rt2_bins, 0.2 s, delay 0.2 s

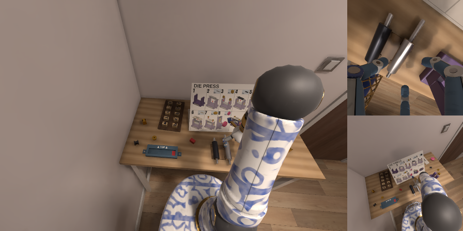R 389 -138 86, 0 1 -100, 2 -100 -1, 74, tips 0 -45 146, 39 22 147, -39 22 147. Base. Camera 18 156 744, 65 4 -76, 7 -100 0

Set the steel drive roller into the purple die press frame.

0 128 128 128 128 128 128 121 128 128 128 128 128 128 128 128 128 128 128 128
